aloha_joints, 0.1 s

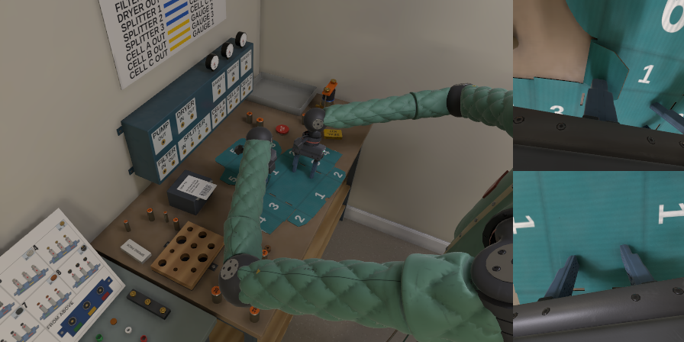R joints 40 54 -60 100 77 -73 -61, 700 -305 17, -4 31 -95, 99 13 0, 60. L joints 54 10 -71 79 58 -85 61, 781 -163 41, 0 -17 -99, -2 -99 17, 0. Torso joints 780. Camera 232 676 1034, 41 -60 -69, -81 -58 1
[0.947, 0.175, -1.238, 1.384, 1.006, -1.477, 1.059, 0.00, 0.705, 0.949, -1.048, 1.754, 1.347, -1.270, -1.057, 0.55, 0.780]

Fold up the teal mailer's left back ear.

[0.927, 0.167, -1.229, 1.365, 1.005, -1.436, 1.042, 0.00, 0.699, 0.943, -1.053, 1.744, 1.341, -1.262, -1.063, 0.55, 0.779]
